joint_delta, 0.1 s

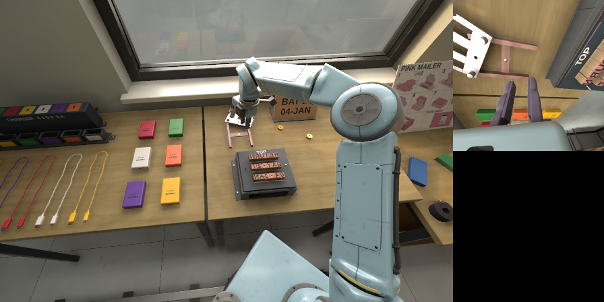R joints -27 53 49 75 -63 90 -108, 420 468 110, -9 -8 -99, -36 -93 11, 22. Torso joints 502. Base. Camera -4 230 628, 45 35 -82, 62 -78 0

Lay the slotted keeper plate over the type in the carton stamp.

R477543482446485506455498 B500500500
